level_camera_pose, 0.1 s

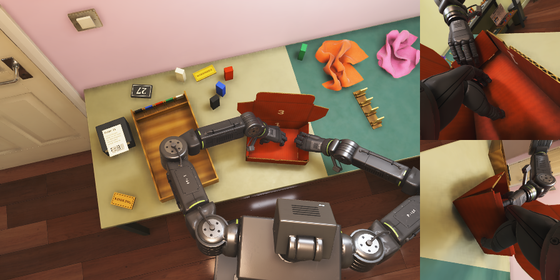R 306 1417 448, -7 86 51, -99 -11 4, 25, tips 13 24 104, 18 62 105, 3 61 105, -10 58 102, -24 59 92. L 180 1434 451, 1 100 1, -100 0 5, 63, tips 12 0 105, 18 -77 105, 3 -76 105, -11 -78 103, -23 -78 91. Base. Camera 1448, -4 95 31, 100 5 0
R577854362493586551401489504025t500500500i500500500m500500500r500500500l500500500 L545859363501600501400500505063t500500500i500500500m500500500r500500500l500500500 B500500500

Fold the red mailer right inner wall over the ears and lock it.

R578854363493581558401490503006t500507498i499492498m500496499r500497500l501497500 L545862363500600500400500505062t500498500i500501500m500499501l500499500
